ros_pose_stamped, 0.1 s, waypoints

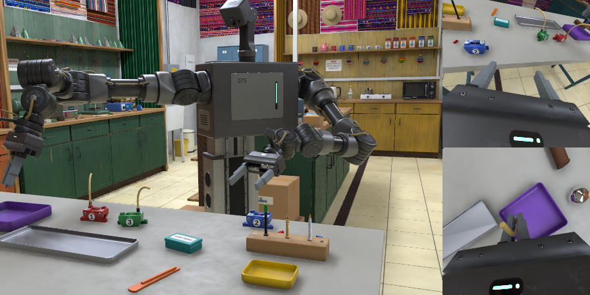R 375 -825 114, 19 -41 -89, -91 -41 0, 7. L 497 -235 68, 38 -83 -40, -91 -42 0, 80. Camera 1556 -756 347, -91 39 -15, 40 92 -2
right_pose: {position: {x: 0.3753, y: -0.8254, z: 0.1138}, orientation: {x: 0.818, y: -0.526, z: 0.196, w: 0.126}}
right_gripper: {position: 0.0066}
left_pose: {position: {x: 0.4974, y: -0.2345, z: 0.0684}, orientation: {x: 0.706, y: -0.450, z: 0.460, w: 0.295}}
left_gripper: {position: 0.0805}

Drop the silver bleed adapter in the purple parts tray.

right_pose: {position: {x: 0.3571, y: -0.8357, z: 0.0951}, orientation: {x: 0.824, y: -0.517, z: 0.197, w: 0.125}}
right_gripper: {position: 0.0000}
left_pose: {position: {x: 0.4972, y: -0.2342, z: 0.0681}, orientation: {x: 0.708, y: -0.448, z: 0.461, w: 0.294}}
